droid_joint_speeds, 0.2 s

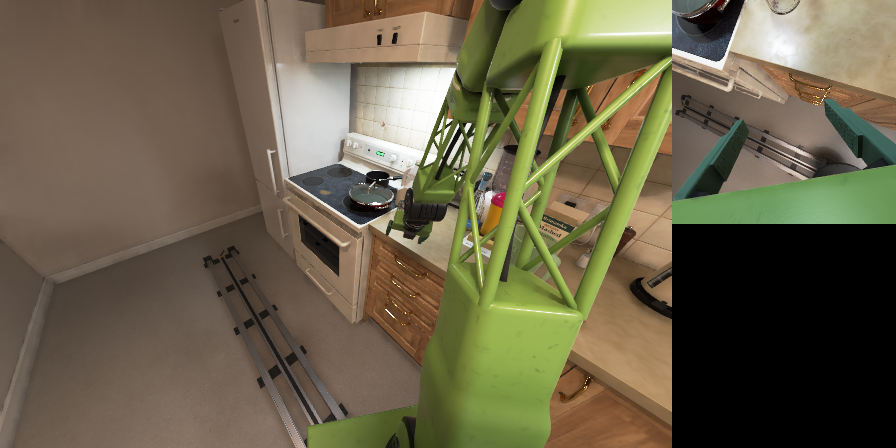R joints 16 14 141 -2 -7 13, 612 -154 1066, 51 -14 -85, -42 -90 -11, 104. Torso joints 628. Base. Head -9 35. Camera 27 181 1566, 81 -12 -58, -15 -99 0

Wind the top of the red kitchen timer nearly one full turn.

[0.00, 0.00, 0.00, -0.03, 0.00, 0.03, 0.00, 0.000, -0.121, -0.074, -0.63, 0.00, 0.00]
